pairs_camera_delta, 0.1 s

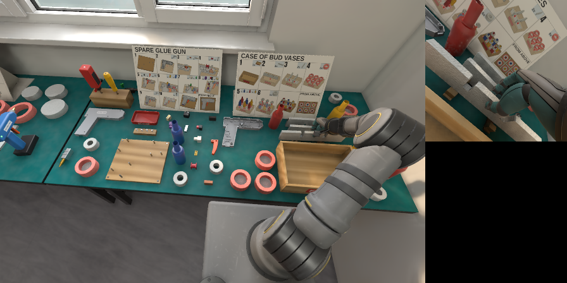R 446 -38 844, 0 54 84, 8 -84 54, 8, tips 12 27 104, 18 47 105, 3 48 105. Base. Head 4 57. Camera 771, 0 -54 -84

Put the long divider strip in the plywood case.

position x=-1 y=-20 z=-49 rotation rx=-0.1 ry=+0.0 rz=+0.0 grip=-8 thumb thumb_x=+1 thumb_y=+10 thumb_z=-3 index index_x=-1 index_y=-7 index_z=-3 middle middle_x=+0 middle_y=-3 middle_z=-1 | base forward=+0 left=+0 turn_left=+0.0
